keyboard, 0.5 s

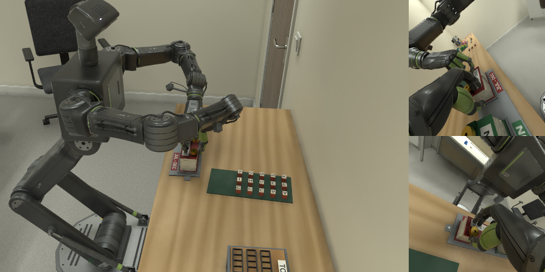R -14 787 1106, -8 100 2, -97 -8 23, 33, tips 15 23 124, 23 71 125, 6 71 125, -10 40 66, -22 39 59. L -33 804 1220, -1 96 -27, 4 27 96, 33, tips 15 -23 124, 24 -71 125, 6 -70 124, -10 -40 66, -21 -39 59. Base. Camera 880, 2 55 84, 100 -3 0

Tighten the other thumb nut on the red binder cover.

R> d2 f2 w3 e1 x10 thumb 1 1 0 index 0 -8 0 middle 0 -7 -1 ring 0 1 0 little 1 0 0 L> index 0 2 0 middle 0 -2 1
